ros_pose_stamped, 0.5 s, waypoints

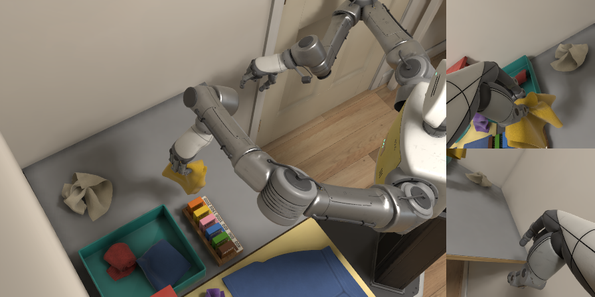R 571 -185 118, 29 10 -95, 90 31 31, 34, tips 13 16 134, 16 86 135, 7 47 80, -11 43 71. L 681 216 223, 0 0 -100, -51 -86 0, 0, tips 18 -47 132, 25 -63 135, 6 -62 135, -11 -59 131. Base. Camera 452 919 1504, 9 -52 -85, -96 -26 6
right_pose: {position: {x: 0.5708, y: -0.1847, z: 0.1182}, orientation: {x: 0.573, y: 0.804, z: 0.126, w: 0.092}}
right_gripper: {position: 0.0341}
right_thumb: {thumb_x: 0.0129, thumb_y: 0.0160, thumb_z: 0.1342}
right_index: {index_x: 0.0159, index_y: 0.0856, index_z: 0.1351}
right_middle: {middle_x: 0.0070, middle_y: 0.0469, middle_z: 0.0801}
right_ring: {ring_x: -0.0109, ring_y: 0.0433, ring_z: 0.0714}
left_pose: {position: {x: 0.6810, y: 0.2158, z: 0.2225}, orientation: {x: 0.965, y: -0.263, z: 0.002, w: 0.001}}
left_gripper: {position: 0.0000}
left_thumb: {thumb_x: 0.0182, thumb_y: -0.0475, thumb_z: 0.1321}
left_index: {index_x: 0.0248, index_y: -0.0631, index_z: 0.1350}
left_middle: {middle_x: 0.0059, middle_y: -0.0624, middle_z: 0.1346}
left_ring: {ring_x: -0.0113, ring_y: -0.0585, ring_z: 0.1313}
base: {forward: 0.0000, left: 0.0000, turn_left: 0.000}

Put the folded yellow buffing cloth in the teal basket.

right_pose: {position: {x: 0.5706, y: -0.1835, z: 0.1185}, orientation: {x: 0.573, y: 0.804, z: 0.126, w: 0.092}}
right_gripper: {position: 0.0343}
right_thumb: {thumb_x: 0.0127, thumb_y: 0.0161, thumb_z: 0.1341}
right_index: {index_x: 0.0159, index_y: 0.0858, index_z: 0.1351}
right_middle: {middle_x: 0.0070, middle_y: 0.0468, middle_z: 0.0801}
right_ring: {ring_x: -0.0109, ring_y: 0.0433, ring_z: 0.0715}
left_pose: {position: {x: 0.6612, y: 0.4061, z: 0.2213}, orientation: {x: 0.909, y: -0.417, z: 0.001, w: 0.002}}
left_thumb: {thumb_x: 0.0192, thumb_y: -0.0605, thumb_z: 0.1261}
left_index: {index_x: 0.0236, index_y: -0.0539, index_z: 0.1318}
left_middle: {middle_x: 0.0058, middle_y: -0.0586, middle_z: 0.1330}
left_ring: {ring_x: -0.0113, ring_y: -0.0589, ring_z: 0.1313}
